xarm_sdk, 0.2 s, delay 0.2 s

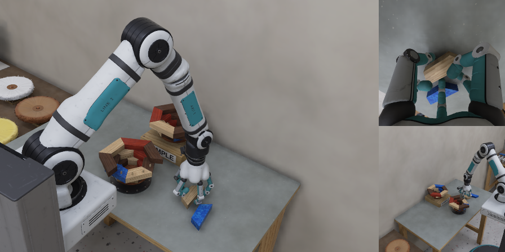R 490 -166 22, 0 0 -100, 1 -100 0, 57, tips 0 -36 147, 26 -8 108, 21 29 147, -22 30 147, -25 -9 108. Base. Camera -457 -633 1048, 72 38 -58, 52 -85 8
arm.set_servo_cartesian([490.1, -165.6, 22.2, -180.0, -0.2, 0.7])
arm.set_gripper_position(305)
arm.move_thumb(0.0, -36.1, 147.1)
arm.move_index(25.7, -8.1, 108.2)
arm.move_middle(21.5, 29.3, 147.1)
arm.move_ring(-21.5, 29.7, 147.0)
arm.move_little(-25.3, -8.6, 108.3)
base.move(0.0, 0.0, 0.0)

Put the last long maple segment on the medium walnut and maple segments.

arm.set_gripper_position(259)
arm.move_thumb(0.0, -29.9, 148.9)
arm.move_index(25.8, -8.1, 108.1)
arm.move_middle(19.7, 26.6, 148.7)
arm.move_ring(-18.9, 26.5, 148.8)
arm.move_little(-25.8, -8.7, 108.5)
base.move(0.0, 0.1, 0.0)
